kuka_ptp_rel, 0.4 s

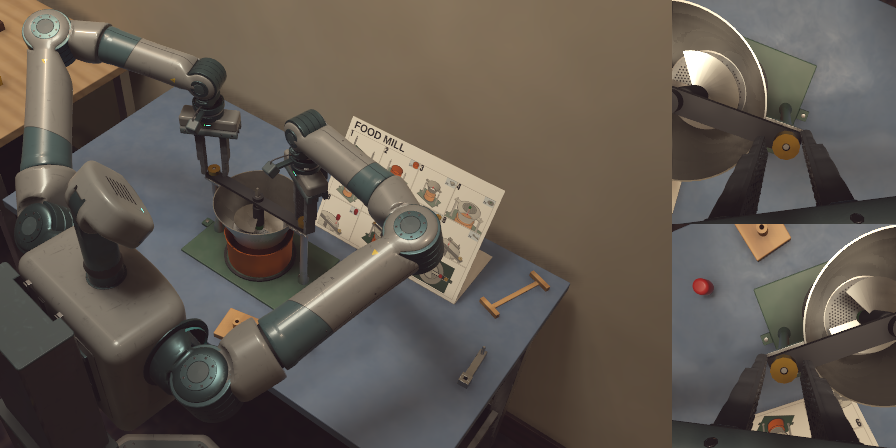R joints 108 17 -92 102 108 -90 -74, 535 3 216, 0 0 -100, 35 94 0, 39. L joints 131 50 -120 120 -67 80 99, 499 268 216, 1 0 -100, -60 80 0, 39. Torso joints 620. Base. Camera -331 -862 1498, 51 46 -73, 70 -72 4

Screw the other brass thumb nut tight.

R: PTP_REL {A1 -1.54, A2 -0.05, A3 2.06, A4 -0.28, A5 -0.98, A6 -1.91, A7 -33.87}
L: PTP_REL {A1 2.90, A2 -1.37, A3 -4.18, A4 -0.25, A5 1.40, A6 -2.41, A7 32.92}
